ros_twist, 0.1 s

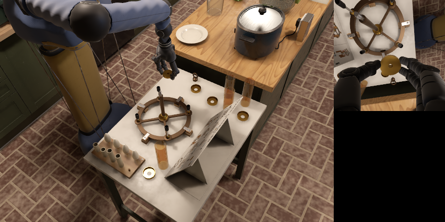R 609 -45 229, 1 1 -100, -92 38 -1, 44, tips 0 -32 177, 15 34 178, -15 36 178. Base. Camera 1180 -1000 1255, -34 54 -77, 88 46 -7

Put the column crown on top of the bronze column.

twist: {linear: {x: 0.039, y: -0.222, z: 0.159}, angular: {x: 0.00, y: 0.00, z: 0.00}}
gripper: {position: 0.030}
thumb: {thumb_x: 0.000, thumb_y: 0.000, thumb_z: 0.000}
index: {index_x: 0.000, index_y: 0.000, index_z: 0.000}
middle: {middle_x: 0.000, middle_y: 0.000, middle_z: 0.000}
cmd_vel: {linear: {x: 0.000, y: 0.000}, angular: {z: 0.00}}
